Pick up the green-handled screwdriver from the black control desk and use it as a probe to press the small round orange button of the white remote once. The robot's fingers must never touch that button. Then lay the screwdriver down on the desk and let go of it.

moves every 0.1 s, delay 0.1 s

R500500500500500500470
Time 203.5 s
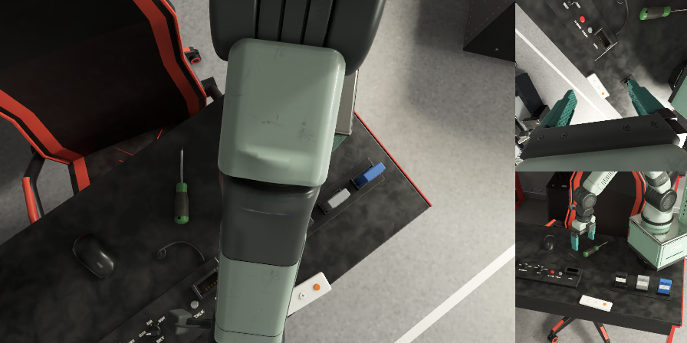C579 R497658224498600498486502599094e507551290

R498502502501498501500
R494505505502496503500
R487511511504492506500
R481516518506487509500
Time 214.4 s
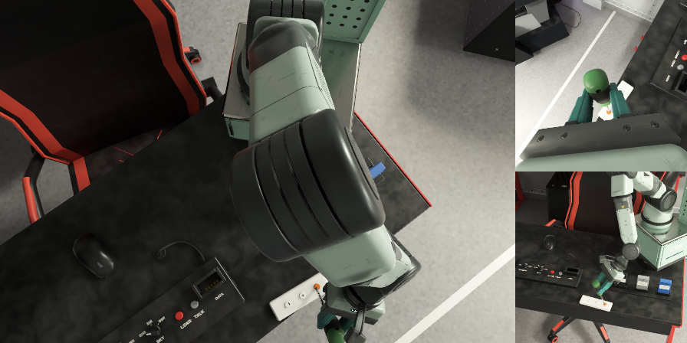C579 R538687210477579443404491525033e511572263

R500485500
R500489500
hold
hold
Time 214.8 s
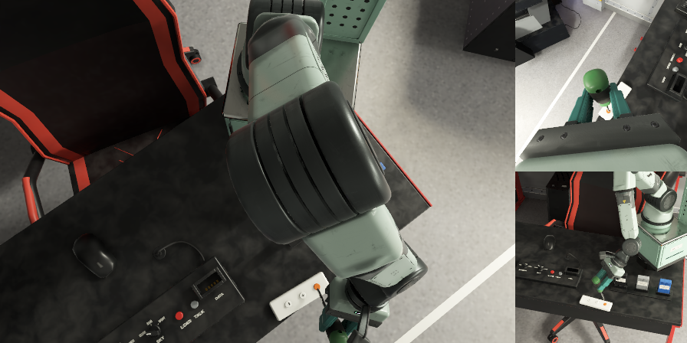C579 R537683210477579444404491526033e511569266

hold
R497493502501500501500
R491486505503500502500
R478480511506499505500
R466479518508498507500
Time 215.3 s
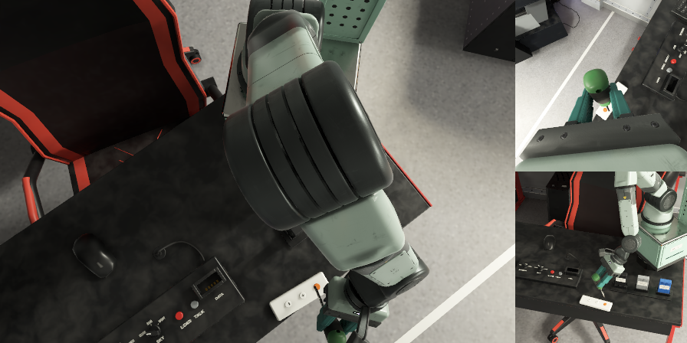C579 R533678212475581447404486524033e510564271

R456485525510498509500
R451494529511498510500
R449502530510498510500
R449507530510498510500e485495510
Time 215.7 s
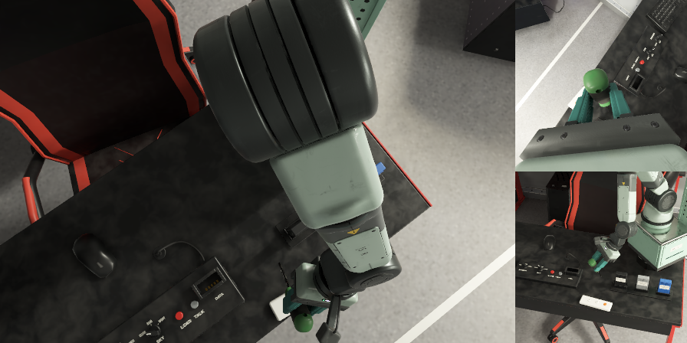C579 R514674223466584458406471518033e505556281

R451511529511499510500
R451513529511499509500
R450514530512498508500
R452514530512498508500
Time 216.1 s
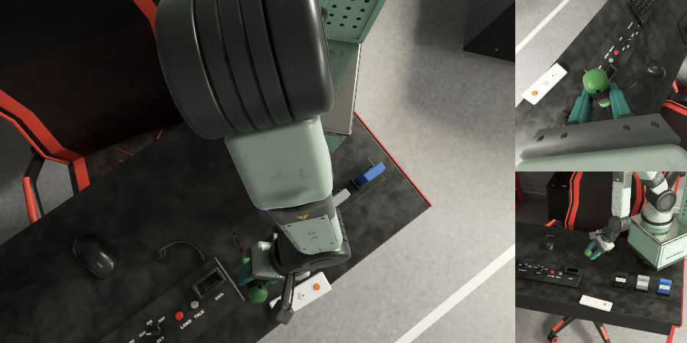C579 R494679236456585470410457510033e499556282

R451515533514499507500
R454515534515500506500
R455517537517500504500
R459518537517501502500
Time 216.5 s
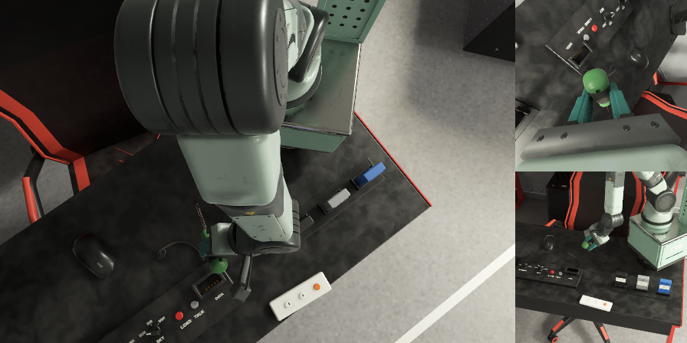C579 R474686250449585487414449499033e491559281

R463522537518502499500e473514493
R469525535518502497500e470518491
R474529532518503493500
R481530526516504491500
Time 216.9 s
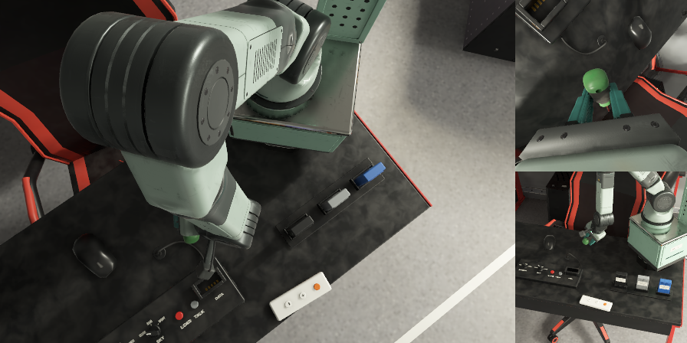C579 R461696265454588511411455489033e479566278

R486531519515505489500
R490532515514505488500
R492533512513505486500
R495532509512505486500
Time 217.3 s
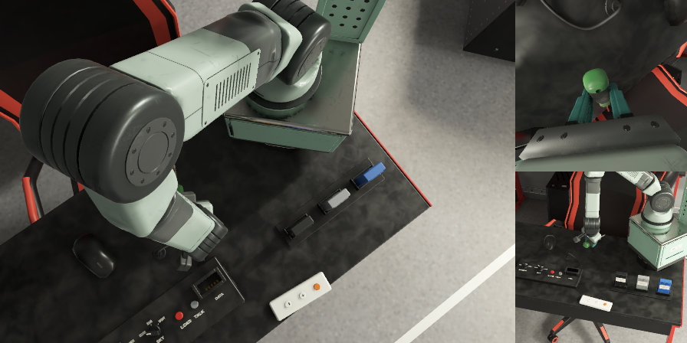C579 R456710272471590532404473488033e465578274

R496531506512505486500
R497530505511506486500
R498524503509505488500
R499519502507504491500
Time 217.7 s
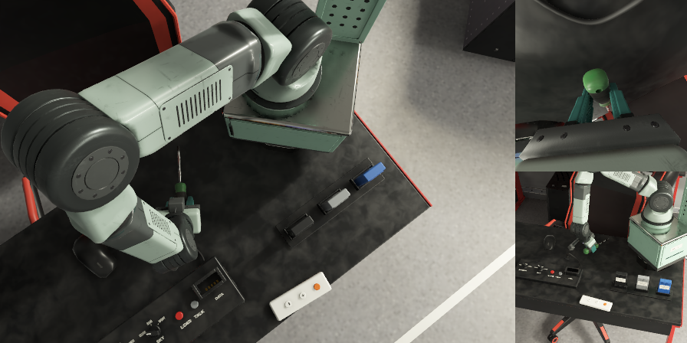C579 R455722274492588548400494494033e451594274

R499512501504502495500
R499506501502501497500
hold
R500500500501500500500
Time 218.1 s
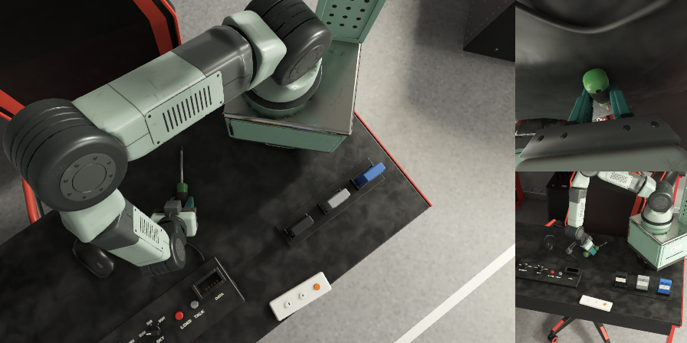C579 R455725274498586551400500496033e447600275

R500500500
hold
R500500500500500500525
hold
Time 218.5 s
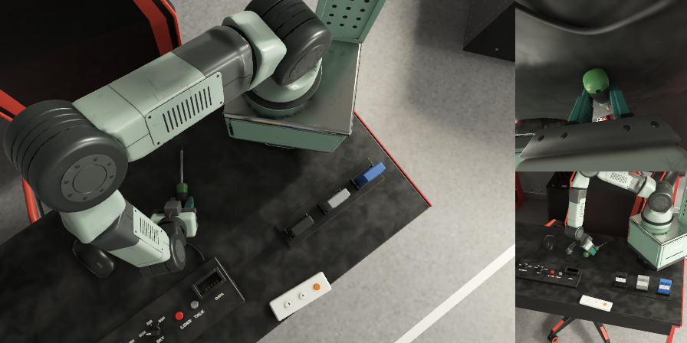C579 R455725274498585552400500495037e448600275

hold
hold
R500499500
R500494499
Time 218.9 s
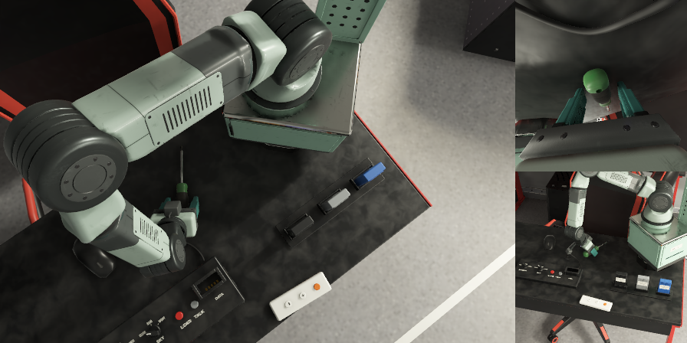C579 R455725274498585552400500495058e448600275

R500485497
R501471493e498481514
R500460490e496476521
R500457488e501474519
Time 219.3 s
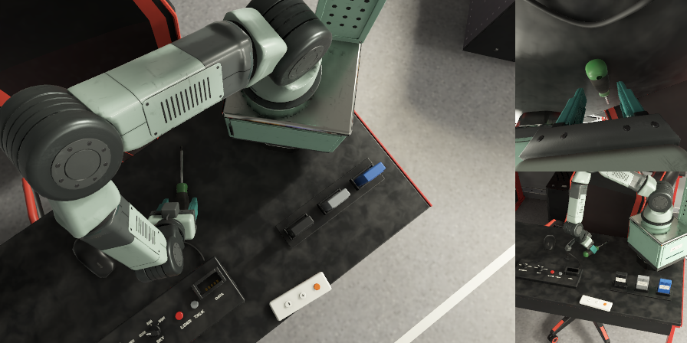C579 R455714272497586552400500495058e447593280

R500460487e503478516
R501469489e500486513
R500481493e498493510
R500492497e498498504
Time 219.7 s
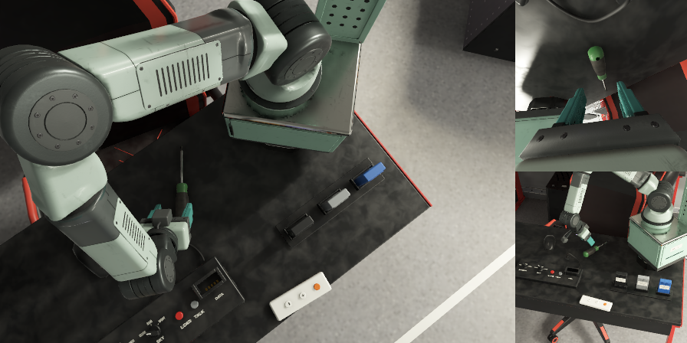C579 R455701267497586552400500495058e448586285

hold
hold
hold
hold
hold
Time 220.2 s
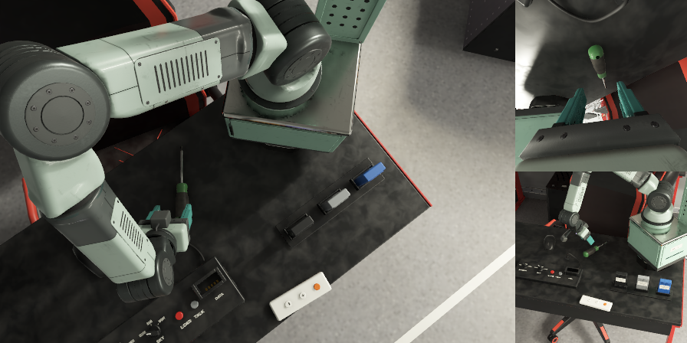C579 R455701267498586552400500495058e448586286

hold
hold
hold
hold
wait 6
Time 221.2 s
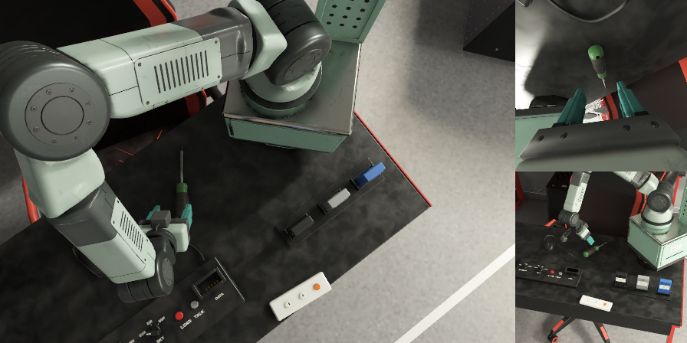C579 R455701267498585552400500495058e447586286

done
